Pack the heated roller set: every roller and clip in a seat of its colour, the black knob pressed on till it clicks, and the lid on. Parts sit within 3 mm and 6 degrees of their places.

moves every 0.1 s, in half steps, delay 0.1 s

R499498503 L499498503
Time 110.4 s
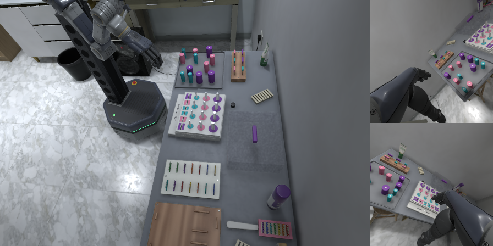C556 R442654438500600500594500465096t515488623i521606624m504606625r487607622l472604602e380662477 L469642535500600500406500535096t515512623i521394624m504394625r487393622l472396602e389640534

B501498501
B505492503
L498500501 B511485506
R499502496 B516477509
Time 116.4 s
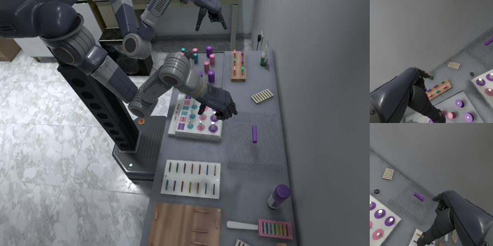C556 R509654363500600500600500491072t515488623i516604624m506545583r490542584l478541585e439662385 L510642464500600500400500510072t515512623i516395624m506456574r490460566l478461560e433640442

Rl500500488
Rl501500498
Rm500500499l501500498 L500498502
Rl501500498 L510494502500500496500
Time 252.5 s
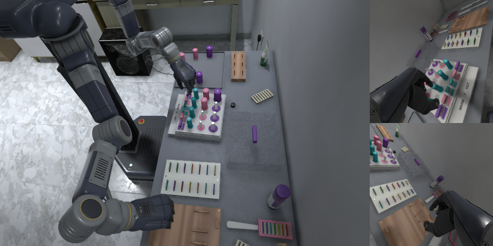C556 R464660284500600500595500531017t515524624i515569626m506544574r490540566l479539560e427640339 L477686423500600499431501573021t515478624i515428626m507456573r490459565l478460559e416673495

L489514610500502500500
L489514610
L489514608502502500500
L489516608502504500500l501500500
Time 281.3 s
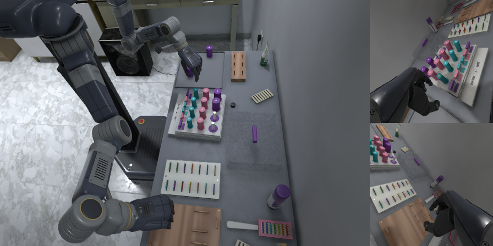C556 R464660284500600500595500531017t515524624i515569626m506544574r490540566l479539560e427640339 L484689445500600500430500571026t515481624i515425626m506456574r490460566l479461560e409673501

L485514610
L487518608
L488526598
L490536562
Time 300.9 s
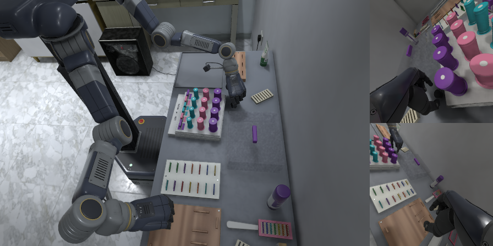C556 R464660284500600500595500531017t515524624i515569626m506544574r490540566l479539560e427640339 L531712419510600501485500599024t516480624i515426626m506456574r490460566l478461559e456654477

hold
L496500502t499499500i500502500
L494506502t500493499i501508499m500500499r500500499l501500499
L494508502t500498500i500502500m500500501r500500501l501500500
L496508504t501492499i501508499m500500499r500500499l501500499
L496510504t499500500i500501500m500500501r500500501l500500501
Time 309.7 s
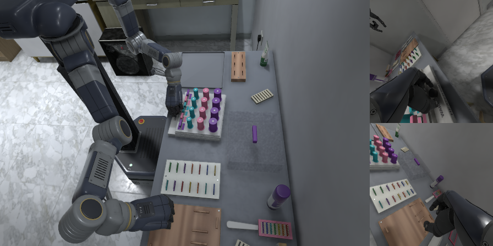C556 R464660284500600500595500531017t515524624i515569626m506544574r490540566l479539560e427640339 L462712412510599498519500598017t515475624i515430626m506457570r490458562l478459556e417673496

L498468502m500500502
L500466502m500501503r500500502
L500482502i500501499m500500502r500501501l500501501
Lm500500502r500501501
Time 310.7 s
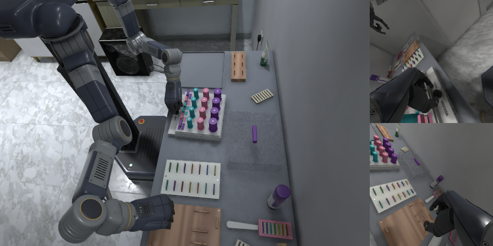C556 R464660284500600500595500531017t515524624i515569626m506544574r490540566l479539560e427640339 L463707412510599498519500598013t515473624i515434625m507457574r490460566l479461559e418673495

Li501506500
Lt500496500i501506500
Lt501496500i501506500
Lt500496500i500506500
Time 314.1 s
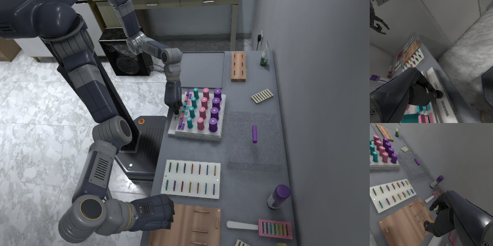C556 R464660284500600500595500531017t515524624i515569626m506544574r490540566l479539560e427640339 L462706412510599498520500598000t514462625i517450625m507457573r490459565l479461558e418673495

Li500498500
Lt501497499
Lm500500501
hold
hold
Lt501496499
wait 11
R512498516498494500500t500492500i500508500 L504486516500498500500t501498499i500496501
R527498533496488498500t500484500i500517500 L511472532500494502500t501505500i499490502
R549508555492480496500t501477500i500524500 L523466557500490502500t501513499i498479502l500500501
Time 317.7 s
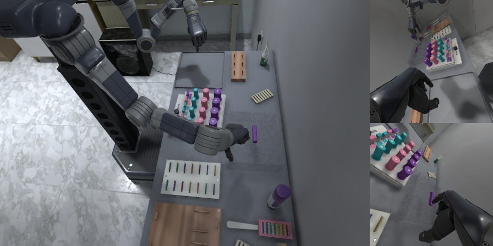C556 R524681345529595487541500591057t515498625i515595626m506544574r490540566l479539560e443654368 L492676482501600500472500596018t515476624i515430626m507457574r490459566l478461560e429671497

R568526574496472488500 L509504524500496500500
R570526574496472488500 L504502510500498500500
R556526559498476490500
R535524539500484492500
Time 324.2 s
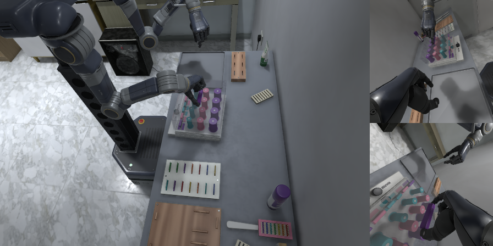C556 R493683406542590492519500598046t516506624i515589626m506545563r490542556l478542551e405673395 L494676488500600500468500595018t515476624i515430626m507457574r490459566l478461560e432670499

hold
hold
hold
R496498500500500498500
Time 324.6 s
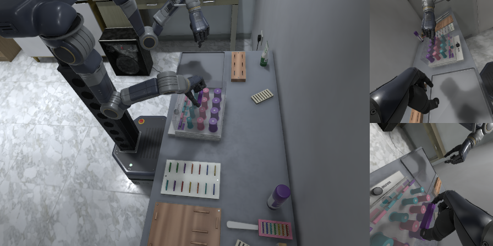C556 R493683406542590492520500598046t516506624i515589626m506545563r490542556l478542551e405673395 L494676488500600500468500595018t515476624i515430626m507457574r490459566l478461560e432670499

R494498500500502492500
R496498502498502490500
R502498504496500498500
R508498506496500504500
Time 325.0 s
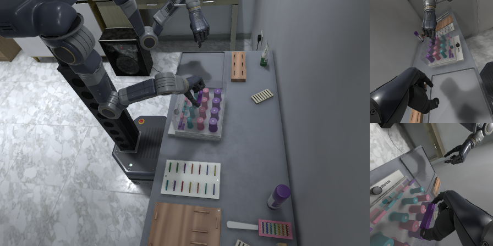C556 R492683406545589491520500598046t516506624i515589626m506545563r490542556l478542551e402673396 L494676488500600500468500595018t515476624i515430626m507457574r490459566l478461560e432670499

R510498506496500506500
R504504504
R498506500
R492506498
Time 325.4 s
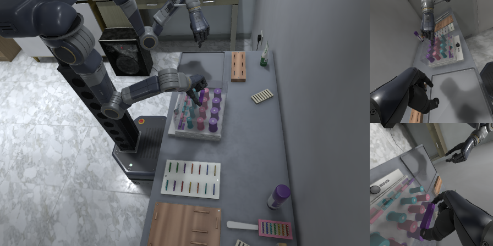C556 R494684407543590488520503598046t516506624i515589626m506545563r490542556l478542551e405673395 L494676488500600500468500595018t515476624i515430626m507457574r490459566l478461560e432670499

R490502496
R490502496502500498500
R492504496502500496500
R494508496502500494500
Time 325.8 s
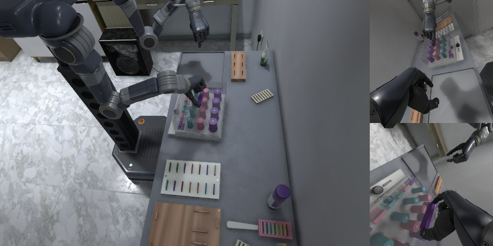C556 R493685407543590489520502598046t516506624i515589626m506545563r490542556l478542551e403673395 L494676488500600500468500595018t515476624i515430626m507457574r490459566l478461560e432670499

R494510498502500494500
R494508498502500496500
R496504500
hold
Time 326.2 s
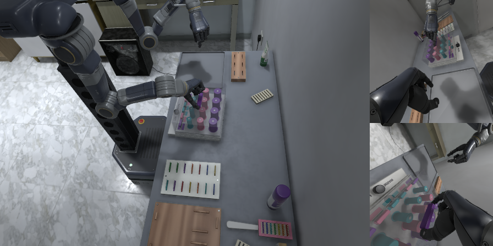C556 R492687406546588490520500598046t516506624i515589626m506545563r490542556l478542551e399673396 L494676488500600500468500595018t515476624i515430626m507457574r490459566l478461560e432670499

hold
Rt500513500i501487500r500501500
R498498500t500506500i500494500
Rt500499500i500501500r500499500
Rt500498500i500502500r500499500
Rt500497500i500503500
Rt500496500i500503500
Rt500495500i500504500m500499504r500499502l500499501
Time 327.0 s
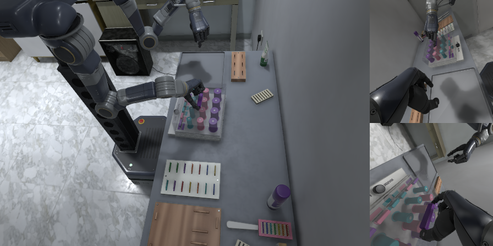C556 R492688406546588490520500598051t516503624i515592626m506545563r490542556l478542551e399673396 L494676488500600500468500595018t515476624i515430626m507457574r490459566l478461560e432670499

Ri500502500m500500506r500499506l501498505
Rm500500506r500499505l500498504
R498484500m500500506l501498504
R498464498m500499505r500500502l500499504
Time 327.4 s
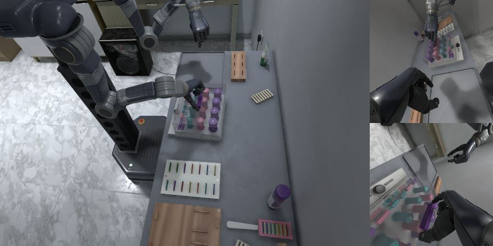C556 R492687406546588490520500598056t516498624i515595626m506544569r490540561l478540555e399673396 L494676488500600500468500595018t515476624i515430626m507457574r490459566l478461560e432670499

R490442484t499500500m500499504r500500502
R479428463r500500502
R467432443r500500502l501500502
R458448429r500500502
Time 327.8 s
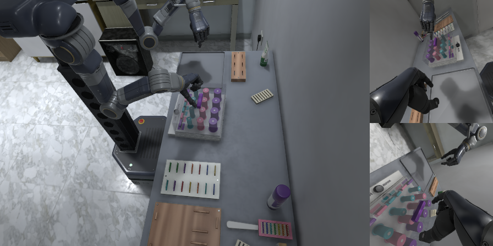C556 R489674401547588490520500598056t515498624i515595626m506543574r490540563l478539558e405673395 L494676488500600500468500595018t515476624i515430626m507457574r490459566l478461560e432670499

R462462435r500500502
R473474453
R485486474
R492496490
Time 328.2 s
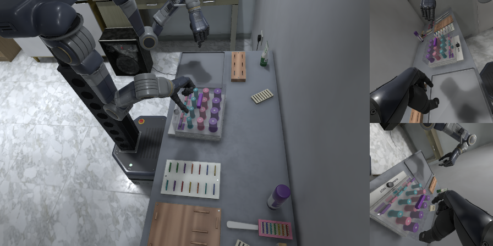C556 R482667388547588491520500598056t515498624i515595626m506543574r490540566l479539560e410673393 L494676488500600500468500595018t515476624i515430626m507457574r490459566l478461560e432670499

hold
R498498500
hold
hold
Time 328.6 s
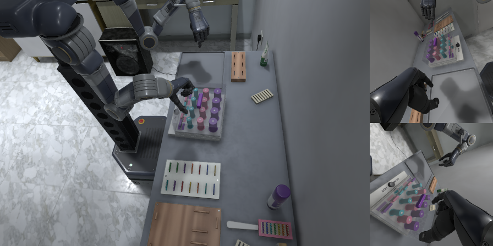C556 R482666388546588490520500598056t515498624i515595626m506543574r490540566l479539560e410672392 L494676488500600500468500595018t515476624i515430626m507457574r490459566l478461560e432670499

R498500500
hold
R498500500
hold
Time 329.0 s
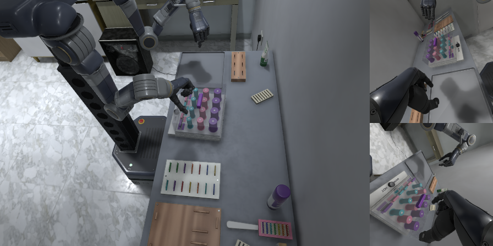C556 R482666388546588490520500598056t515498624i515595626m506543574r490540566l479539560e410672392 L494676488500600500468500595018t515476624i515430626m507457574r490459566l478461560e432670499

R498500500
hold
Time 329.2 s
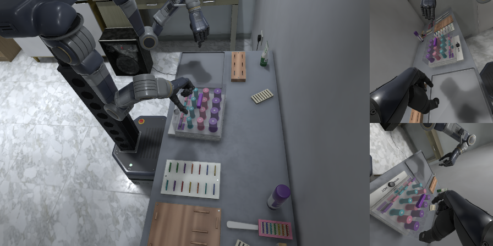C556 R482666388546588490520500598056t515498624i515595626m506543574r490540566l479539560e410672392 L494676488500600500468500595018t515476624i515430626m507457574r490459566l478461560e432670499

hold
hold
hold
hold
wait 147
done
